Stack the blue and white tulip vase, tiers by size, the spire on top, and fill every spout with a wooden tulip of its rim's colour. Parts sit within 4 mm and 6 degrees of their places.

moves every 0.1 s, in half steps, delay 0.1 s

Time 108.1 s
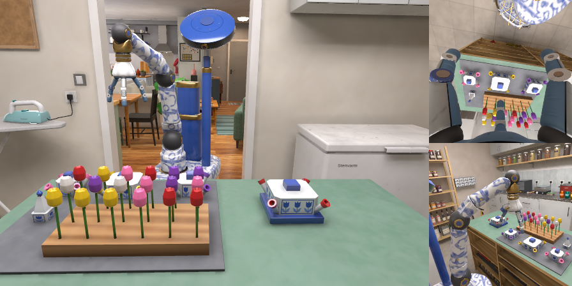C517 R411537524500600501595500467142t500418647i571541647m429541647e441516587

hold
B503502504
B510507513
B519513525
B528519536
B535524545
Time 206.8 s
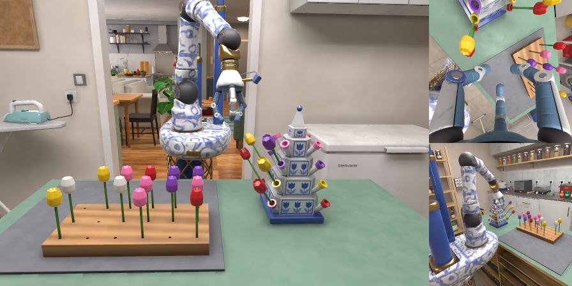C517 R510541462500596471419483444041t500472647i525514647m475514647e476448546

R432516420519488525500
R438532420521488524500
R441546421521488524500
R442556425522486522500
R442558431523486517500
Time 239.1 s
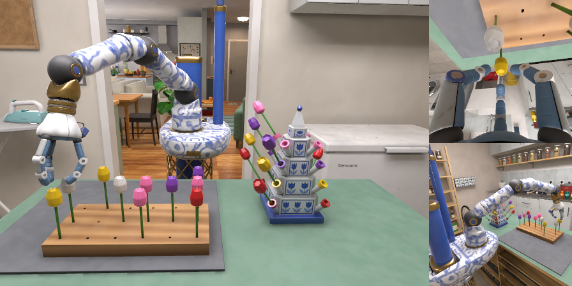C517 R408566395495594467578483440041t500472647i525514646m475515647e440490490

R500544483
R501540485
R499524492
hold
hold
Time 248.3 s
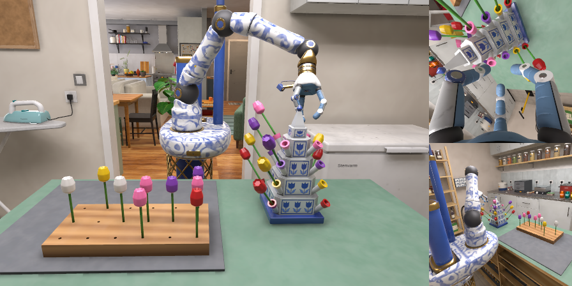C517 R573539468490585448585534541042t500471647i525515647m475515647e509463528

R420452448520504484500
R417456444520502484500
R414460443519502483500
R412468444521504480500
R411478445522504479500
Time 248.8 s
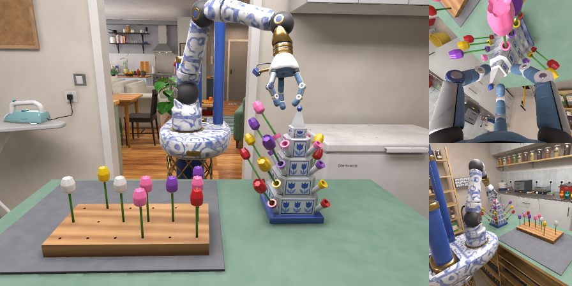C517 R551527454504594465590512543042t500471647i525515647m475515647e489455528

R409496447521504482500
R411512453519504483500
R413530458516502484500
R415546464512502485500
R418558472507502489500
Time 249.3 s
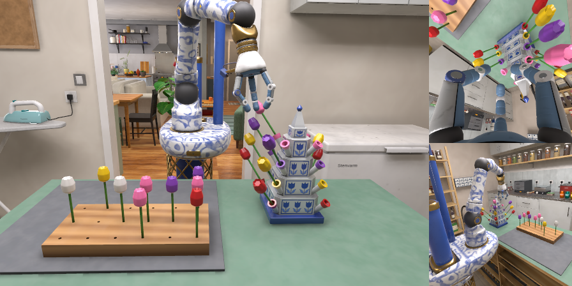C517 R527530442520596481591489540042t500471647i525515647m475515647e476454524

R419564475504502492500
R421566479502502495500
R421568479501502496500
R419568480
R419566480497502499500
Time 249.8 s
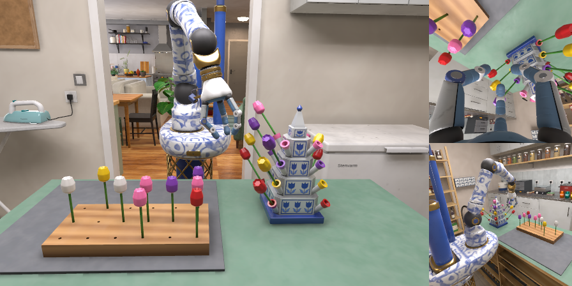C517 R505548435526595483591482538042t500471647i525515647m475515647e467457518

R422564478
R428562481496500501500
R443548484496500501500
R464534487
R483518493498502501500
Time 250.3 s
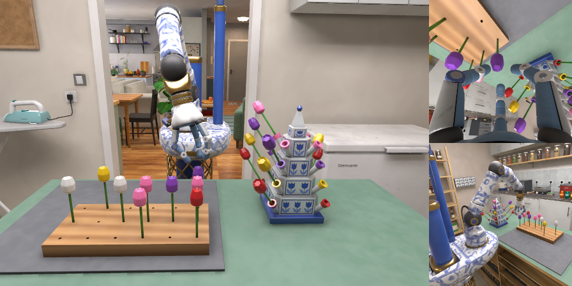C517 R487564430527595481591482538042t500471647i525515647m475515647e458462511

hold
hold
hold
hold
hold
R506518498
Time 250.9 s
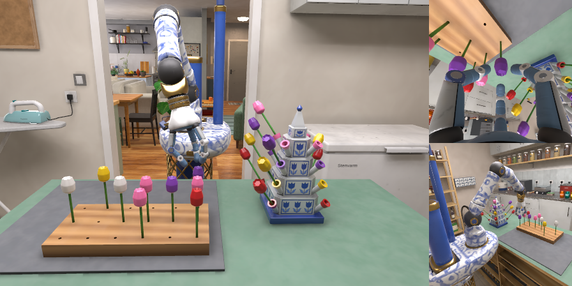C517 R486565430526595480591483537042t500471647i525515647m475515647e457463510

R511536494
R514542491
R513538493498498501500
R507522495
hold
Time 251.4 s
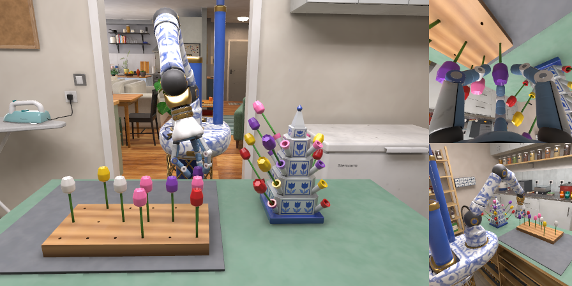C517 R488574428526595480591483538042t500471647i525515647m475515647e458466505

hold
Rt500503500i498498500m503498500
Rt500505500i496497500m505497500
Rt500505500m505497500
Rt500505500i496498500m505497499
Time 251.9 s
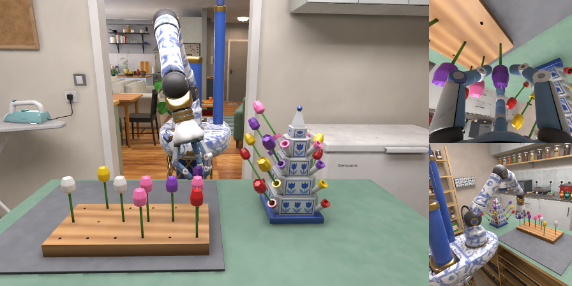C517 R488574428526594480591483538035t500475647i523513647m478513647e458467505

Rt500505500i496498500m505497499
Rt500505500i496498500m505497500
Rt500502499i498499499m502498499
Rt500504498i493496497m507496497
Rt500508496i489494495m511494494
Rt500509496i489493494m511494494
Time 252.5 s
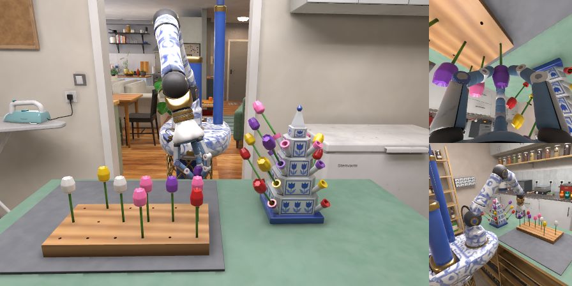C517 R488574428526594480591483538028t500479647i520512647m482511647e458467505

R501496502i489494495
R500482500
R500462500
R498440501
R501428502
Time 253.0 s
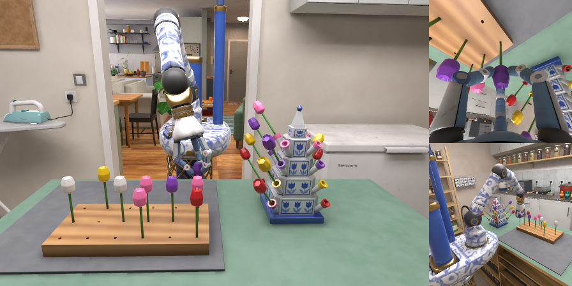C517 R488570428526594480591483538026t500480646i519511646m482510646e458465507

R511438502
R522452503499498503500
R545452508498498507500
R567446515497496510500
R581440520496494512500
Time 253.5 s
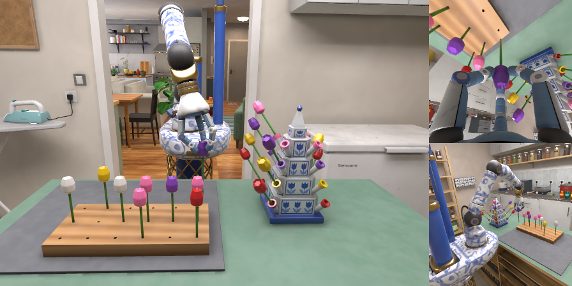C517 R493554429524595479591486539026t500480646i519511646m482510646e462460514

R585440523496496512500
R583440526494496513500
R582440528495494515500
R583442530495494515500
R582444535494496513500
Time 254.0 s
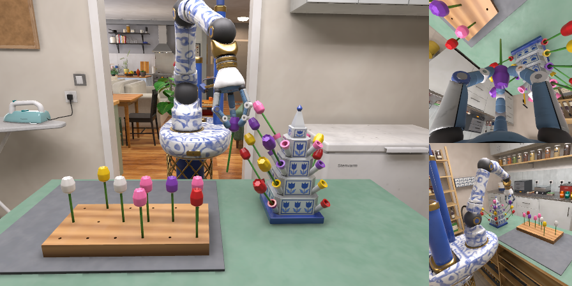C517 R516538435513596476590499544026t500480646i519511646m482510646e474455522

R581446537494496513500
R582446541492496513500
R583448543492496513500
R582452545492496513500
R581456550492496513500
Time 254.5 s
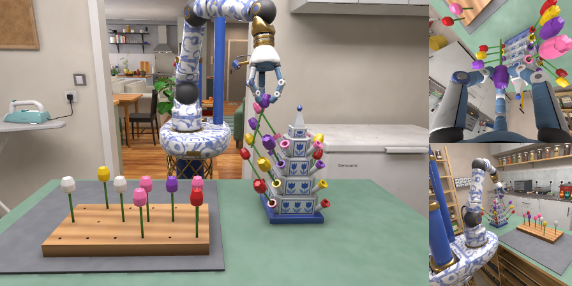C517 R538523445501595469587514547026t500480646i519511646m482510646e484455526

R582458554489496512500
R583464556489496512500
R582470558489496512500
R583480560487498511500
R584492564484498510500
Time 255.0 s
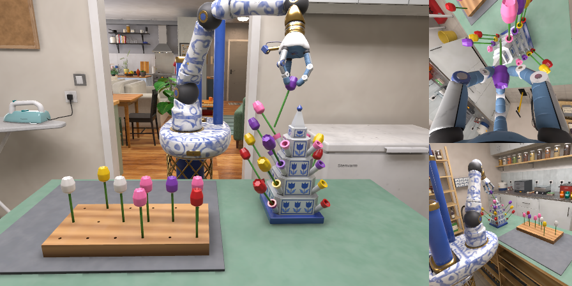C517 R560512460491591460583529548026t500480646i519511646m482510646e496458527

R583508562484498510500
R584524557486500507500
R580542546484502503500
R572560536484502502500
R557576518485500501500
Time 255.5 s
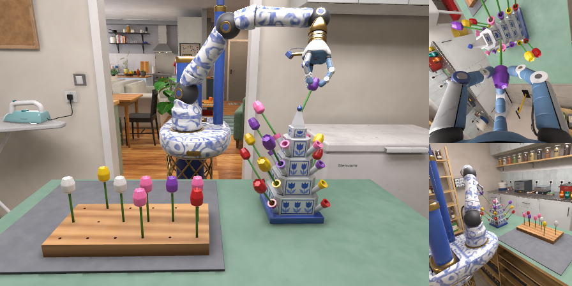C517 R583516475484584448580542543026t500480646i519511646m482510646e515466530

R543582502489500498500i490493495m510495496
R522568490493500498500
R502546487
R495522491499500498500
R497506497
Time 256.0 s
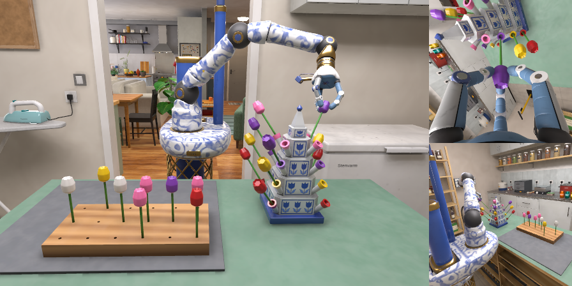C517 R593534475483579440580546538026t500480646i519511646m482511646e524473530

Rt500505498i493495497m507497498
hold
R497500499m507496497
R491512493499498498500
R484524484
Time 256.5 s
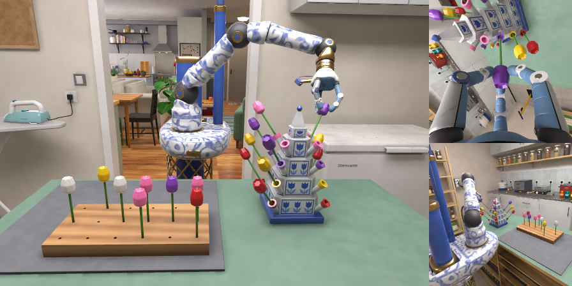C517 R592535475484579440581545538027t500479646i520511646m482511647e524473530

R483532481
R483536483498500501500
R486536486495500504500
R490532491494500506500
R496520495495500504500
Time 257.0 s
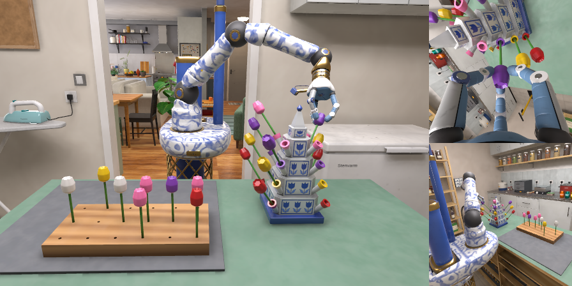C517 R588544471484577439580547538027t500479646i520511646m482511646e522473528

hold
R498500501
hold
Rt500504498i494497497m505497498
R500500500t500501499i498499499m502499499
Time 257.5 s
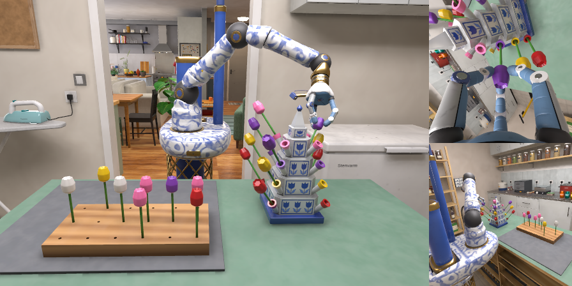C517 R587546470483576437579549537027t500479646i520511646m482511646e523473528

Rt500499500i501500500m499500500
Rt500499500i501501500m499501500
R501498502t500498500i502501500m498501500
R502486512t500498500i502501500m498501500
R504472524t500495500i504503500m495503500
R506464530t500495500i504503500m495503500
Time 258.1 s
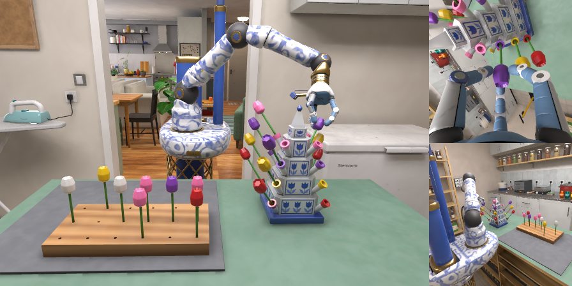C517 R588545471482576437579549537032t500476646i522512647m480512647e523473529

R504462528i502502500
R487464511501504497500
R463466492504508494500
R438462473507514489500
R419456463510518486500i499500500
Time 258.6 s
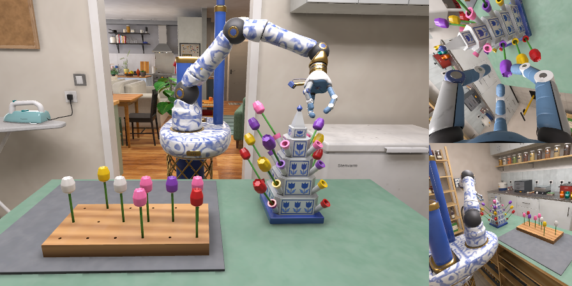C517 R585536475483577438581547535042t500471646i525515647m475515647e518468532

R411456457511520483500
R409462453511520483500
R411466451511522483500
R411470451513522483500
R408476450512524481500
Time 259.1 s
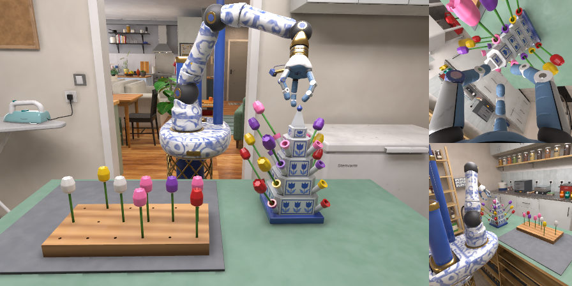C517 R562525464485585449593530523041t500471646i525515647m475515647e499457532

R407484448512524481500
R407496448512524481500
R407506446512524479500
R409518447510524480500
R412532448509522482500
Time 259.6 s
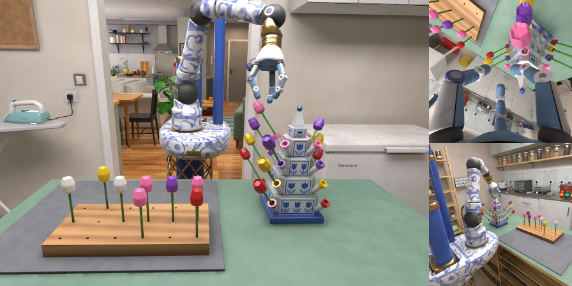C517 R537523450492592462599510503041t500471646i525515647m475515647e486453533

R416542453507520485500
R416548455506518487500
R418552459504514488500
R418554461502512489500
R417554461501510491500
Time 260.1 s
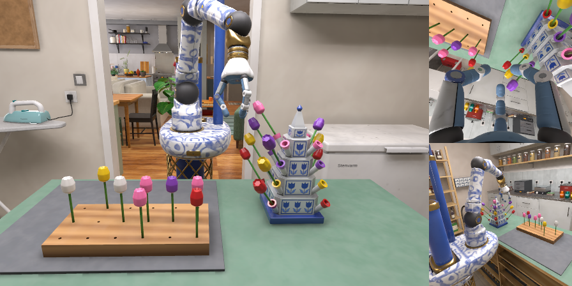C517 R513535438500595469599495485041t500471646i525515647m475515647e479453528

R417554461502510493500
R415552464500508494500
R415548464500506494500
R413544465501506496500
R411544463499506496500
